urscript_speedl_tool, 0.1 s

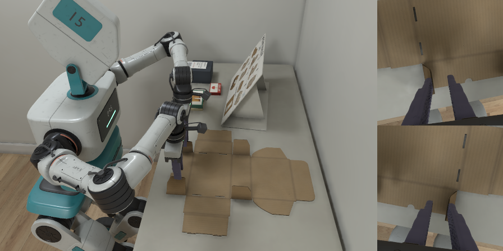R -59 810 850, 2 99 12, -12 12 -99, 29. L -41 810 1014, -1 99 -12, -12 -12 -99, 30. Base. Camera 893, -2 59 81, 100 3 0

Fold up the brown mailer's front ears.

speedl(in_tool([-0.003, -0.062, 0.071, 0.22, 0.03, 0.00]), a=5) # right
rq_move(196) # right
speedl(in_tool([0.002, 0.062, 0.068, -0.21, 0.00, 0.00]), a=5) # left
rq_move(196) # left
set_base([0.000, 0.000, 0.00])
